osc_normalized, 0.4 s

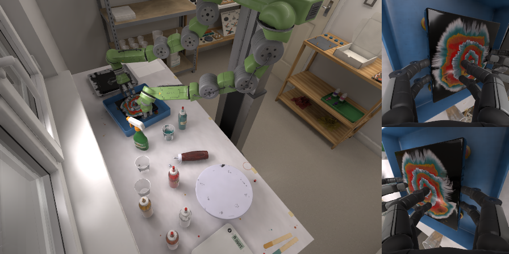R 507 -384 77, -4 49 -87, 7 -87 -50, 60, tips 18 -38 147, 18 38 146, -18 38 147, -18 -38 147. L 493 -231 74, 4 -48 -87, 7 -87 48, 60, tips 18 38 147, 18 -38 147, -18 -38 147, -18 38 147. Base. Camera 798 661 1030, -39 -50 -77, -82 56 5

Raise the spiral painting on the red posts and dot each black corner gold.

[0.008, -0.011, -0.051, 0.000, 0.000, 0.000, 0.28, 0.000, 0.000, 0.000, 0.000, 0.000, 0.000, 0.000, 0.000, 0.000, 0.000, 0.000, 0.000, 0.003, 0.018, -0.049, -0.004, -0.001, 0.004, 0.30, 0.000, 0.000, 0.000, 0.000, 0.000, 0.000, 0.000, 0.000, 0.000, 0.000, 0.000, 0.000, 0.000, 0.000, 0.000]
